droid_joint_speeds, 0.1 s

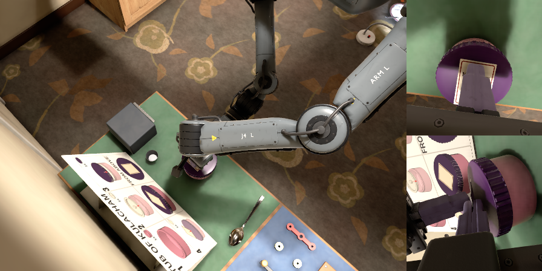R joints -14 -9 -40 64 42 15 98, 397 -4 73, 95 0 -31, -31 0 -95, 0. L joints 54 3 -90 55 -66 -27 -44, 447 0 79, 0 -1 -100, -1 -100 1, 0. Torso joints 594. Base. Camera 700 254 1109, -30 -27 -92, -70 72 2

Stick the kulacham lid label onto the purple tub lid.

[0.00, 0.01, 0.00, 0.01, 0.00, 0.00, 0.00, 1.00, -0.04, -0.11, -0.05, -0.23, 0.12, 0.05, -0.12, 1.00, 0.000, 0.000, 0.000, 0.00]
